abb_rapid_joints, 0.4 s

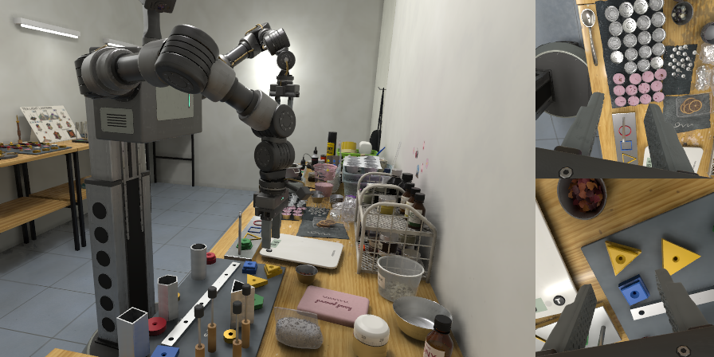R joints 98 26 -126 90 -57 7 -24, 557 -251 109, 0 0 -100, -4 -100 0, 57. L joints 146 49 -131 129 -73 29 -118, 399 351 370, 0 0 -100, 98 -18 0, 40. Torso joints 758. Base. Camera 803 -1037 461, -31 92 -24, 95 32 4
T_ROB_R: MoveAbsJ [98.0,25.8,-126.1,89.9,-57.4,7.3,-24.1], vmax, fine, tool0;
T_ROB_R: g_MoveTo 57.3;
T_ROB_L: MoveAbsJ [145.7,49.1,-130.5,129.1,-72.8,29.2,-118.5], vmax, fine, tool0;
T_ROB_L: g_MoveTo 39.8;
Set_torso [757.6];
Set_base [0.0,0.0,0.0];

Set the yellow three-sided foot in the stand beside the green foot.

T_ROB_R: MoveAbsJ [91.5,25.3,-124.8,85.1,-56.0,4.0,-28.5], vmax, fine, tool0;
T_ROB_L: MoveAbsJ [145.5,49.2,-130.6,129.3,-72.7,28.9,-118.4], vmax, fine, tool0;
Set_torso [759.5];
